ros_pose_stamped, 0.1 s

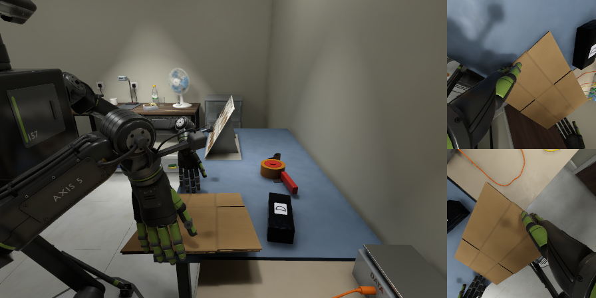R 485 -196 190, 6 79 -62, 14 -62 -77, 30, tips 55 104 74, 27 145 94, 4 152 103, -18 145 98, -40 123 85. L 474 127 116, 5 -100 -5, -14 -6 99, 29, tips 55 -104 74, 26 -141 101, 5 -155 100, -17 -145 98, -40 -124 84. Base. Camera 587 -629 498, 1 93 -37, 100 -1 0
right_pose: {position: {x: 0.4849, y: -0.1957, z: 0.1896}, orientation: {x: -0.897, y: -0.047, z: -0.058, w: 0.435}}
right_gripper: {position: 0.0300}
right_thumb: {thumb_x: 0.0552, thumb_y: 0.1038, thumb_z: 0.0741}
right_index: {index_x: 0.0269, index_y: 0.1454, index_z: 0.0944}
right_middle: {middle_x: 0.0044, middle_y: 0.1521, middle_z: 0.1031}
right_ring: {ring_x: -0.0178, ring_y: 0.1448, ring_z: 0.0979}
right_little: {little_x: -0.0398, little_y: 0.1230, little_z: 0.0847}
left_pose: {position: {x: 0.4737, y: 0.1269, z: 0.1156}, orientation: {x: 0.724, y: -0.034, z: 0.069, w: 0.686}}
left_gripper: {position: 0.0289}
left_thumb: {thumb_x: 0.0551, thumb_y: -0.1039, thumb_z: 0.0743}
left_index: {index_x: 0.0263, index_y: -0.1406, index_z: 0.1007}
left_middle: {middle_x: 0.0052, middle_y: -0.1551, middle_z: 0.0996}
left_ring: {ring_x: -0.0173, ring_y: -0.1446, ring_z: 0.0979}
left_little: {little_x: -0.0396, little_y: -0.1241, little_z: 0.0841}
base: {forward: 0.0000, left: 0.0000, turn_left: 0.000}

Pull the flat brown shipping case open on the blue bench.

right_pose: {position: {x: 0.4823, y: -0.1716, z: 0.1893}, orientation: {x: -0.874, y: -0.057, z: -0.048, w: 0.480}}
right_gripper: {position: 0.0147}
right_index: {index_x: 0.0250, index_y: 0.1195, index_z: 0.1160}
right_middle: {middle_x: 0.0035, middle_y: 0.1414, middle_z: 0.1136}
right_ring: {ring_x: -0.0177, ring_y: 0.1412, ring_z: 0.1016}
right_little: {little_x: -0.0399, little_y: 0.1228, little_z: 0.0846}
left_pose: {position: {x: 0.4692, y: 0.1279, z: 0.1121}, orientation: {x: 0.663, y: -0.036, z: 0.057, w: 0.746}}
left_gripper: {position: 0.0133}
left_thumb: {thumb_x: 0.0555, thumb_y: -0.1034, thumb_z: 0.0749}
left_index: {index_x: 0.0271, index_y: -0.1433, index_z: 0.0970}
left_middle: {middle_x: 0.0007, middle_y: -0.1389, middle_z: 0.1153}
left_ring: {ring_x: -0.0179, ring_y: -0.1443, ring_z: 0.0979}
left_little: {little_x: -0.0399, little_y: -0.1253, little_z: 0.0831}
